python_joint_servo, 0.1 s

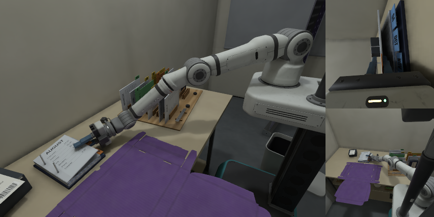R joints -39 97 32 131 38 -59, 696 640 56, 39 91 -18, 1 -20 -98, 18. Torso joints 596. Base. Camera 125 904 535, 46 -73 -51, -86 -51 -3
arm.servo_j([-0.673, 1.693, 0.561, 2.292, 0.670, -1.026])
arm.gripper.move(0.018)
torso.move(0.596)
base.move(0.000, 0.000, 0.000)

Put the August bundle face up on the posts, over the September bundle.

arm.servo_j([-0.667, 1.591, 0.798, 2.396, 0.768, -1.169])
arm.gripper.move(0.017)
